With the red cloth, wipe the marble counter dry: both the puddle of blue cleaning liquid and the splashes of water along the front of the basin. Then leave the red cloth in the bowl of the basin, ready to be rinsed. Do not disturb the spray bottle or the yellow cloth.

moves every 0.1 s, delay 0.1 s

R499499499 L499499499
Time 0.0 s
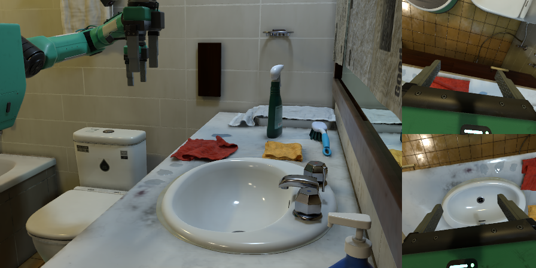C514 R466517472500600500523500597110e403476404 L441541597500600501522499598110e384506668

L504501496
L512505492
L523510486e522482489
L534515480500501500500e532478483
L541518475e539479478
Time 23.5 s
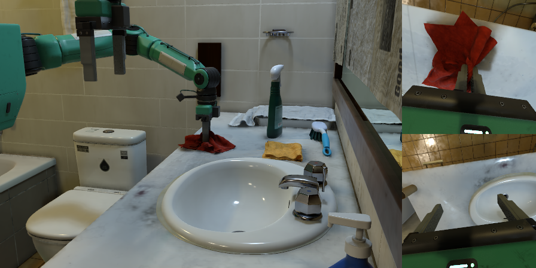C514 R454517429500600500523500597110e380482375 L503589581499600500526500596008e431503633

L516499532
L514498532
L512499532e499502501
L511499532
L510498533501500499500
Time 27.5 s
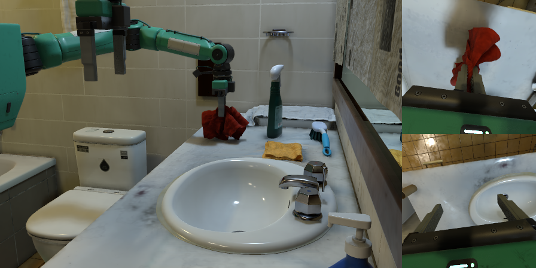C514 R454517429499600500523500597110e380482375 L516570592501600500526500597008e431499632

L496502442e517499473
L497502443499500499500e517499471
L497502443499500499500e517498468
L497501443
L496501442499500499500
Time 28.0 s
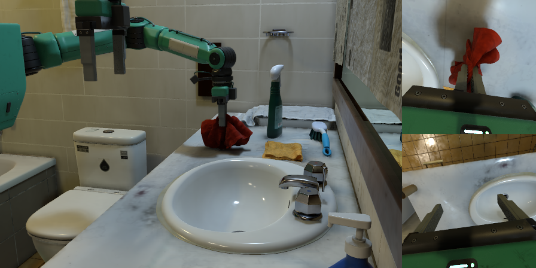C514 R454517429500600500523500597110e380482375 L515572562502600499526500597008e439497619

L496502443499500498500
L496502444e514500461
L497501443
L497501443499500499500
L496502443
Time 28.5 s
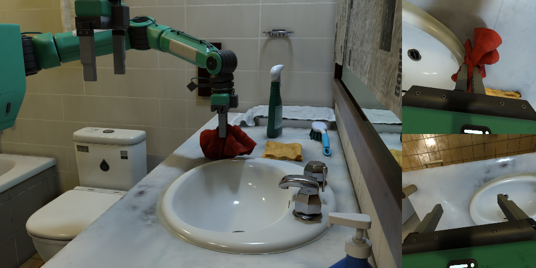C514 R454517429500600500523500597110e380482375 L514573532504600498526501597008e446497600

L496502444499500498500e509505454
L496502443e507504450
L497502444e505508448
L497508446e502514449
L498516451499500499500e501518450
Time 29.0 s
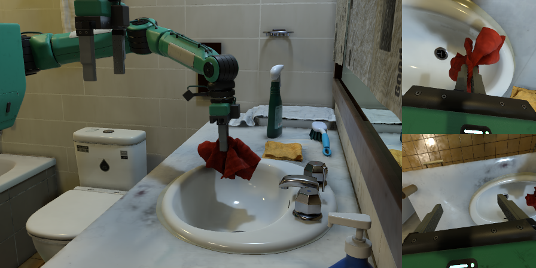C514 R454517429500600500523500597110e380482375 L513575502506600498526501597008e450499576

L499528460e499524456
L500537470499500498500e499531463
Re502503501 L501543480e497535470
L502545487e496535473
L502544491
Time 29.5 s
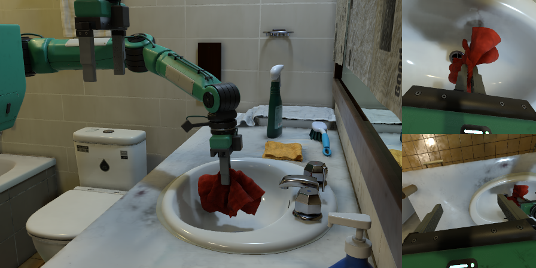C514 R454517429500600500523500597110e380483375 L513593484507600497526501596008e450511556

L502541494
L501533497
L500523500
L500511501
L499503501
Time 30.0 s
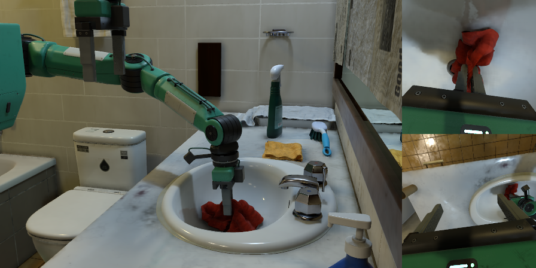C514 R454517429500600500523500597110e380482375 L514610481508600496526501596008e448526547

hold
hold
hold
L499498502
L499498503
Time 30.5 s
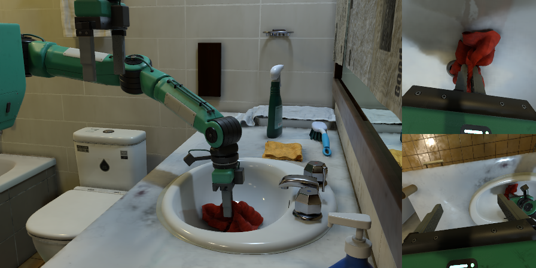C514 R454517429500600500523500597110e380482375 L514611481508600496526501596008e447527546

L499498503
hold
L499499502
hold
hold
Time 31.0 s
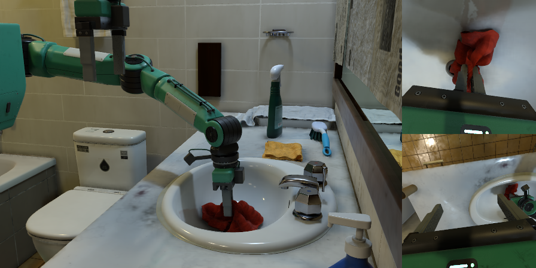C514 R454517429500600500523500597110e380482375 L515611482508600496526501596008e448527547

hold
L499499501500500500540
L499498501500500500540
L498498501500500500540
L498498501500500500540
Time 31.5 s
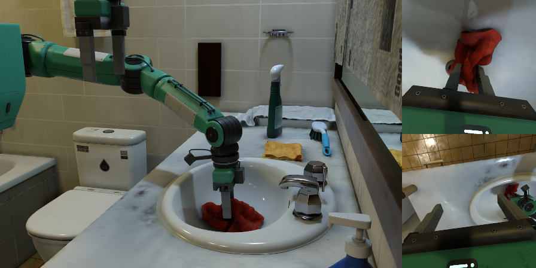C514 R454517429500600500523500597110e380482375 L515611482508600497526501596042e448527547

L499499501500500500532
L499499501
hold
hold
L499496502500500499528
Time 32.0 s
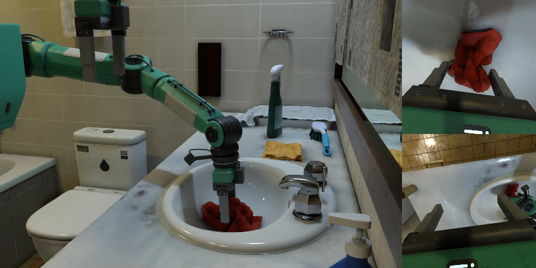C514 R454517429500600500523500597110e380482375 L515611482508600497526501596082e447527547

L499486501
L498474502
L497460503e504475508
L496450507e505467514
L493446512e504464522
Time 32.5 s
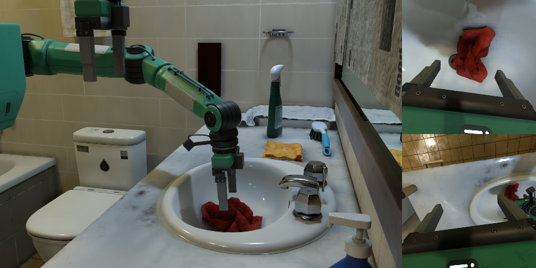C514 R454517429500600500523500597110e380482375 L514599482509600497526501596110e449520550

L490447518e504467528
L489450520e501467528
L489454519
L491464515
L494477510
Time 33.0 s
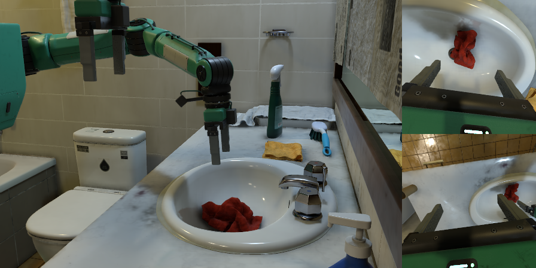C514 R454517429500600500523500597110e380482375 L509573491509600497526501597110e450500565

L497489505
hold
hold
hold
hold
